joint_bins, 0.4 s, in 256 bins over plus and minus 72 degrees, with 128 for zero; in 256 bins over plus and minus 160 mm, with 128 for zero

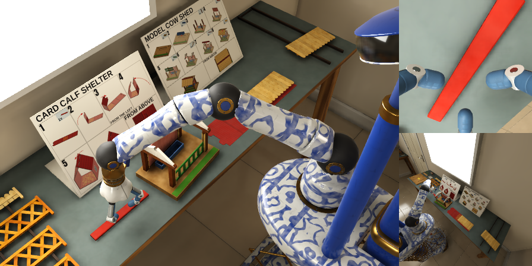R joints -28 61 35 64 -34 62 -118, 487 430 42, 2 2 -100, -100 -1 -2, 50, tips 0 -33 134, 28 16 134, -28 16 134. Torso joints 513. Base. Camera -184 803 1207, 45 -49 -75, -73 -68 0

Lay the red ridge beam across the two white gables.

128 129 128 127 128 128 127 90 128 128 128 128 128 128 128 128 128 128 128 128 128
